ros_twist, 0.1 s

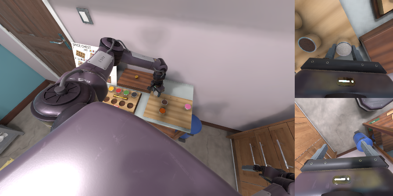R 395 -429 104, 0 0 -100, 0 100 0, 110. L 511 285 41, 0 0 -100, 23 97 0, 49. Base. Head 40 58. Camera 108 44 727, 40 34 -85, 64 -77 0

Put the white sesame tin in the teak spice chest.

right_twist: {linear: {x: 0.000, y: 0.000, z: 0.000}, angular: {x: 0.00, y: 0.00, z: 0.00}}
right_gripper: {position: 0.110}
left_twist: {linear: {x: 0.001, y: 0.000, z: 0.089}, angular: {x: 0.00, y: 0.00, z: 0.00}}
left_gripper: {position: 0.039}
cmd_vel: {linear: {x: 0.000, y: 0.000}, angular: {z: 0.00}}
head: {pan: 0.00, tilt: 0.00}
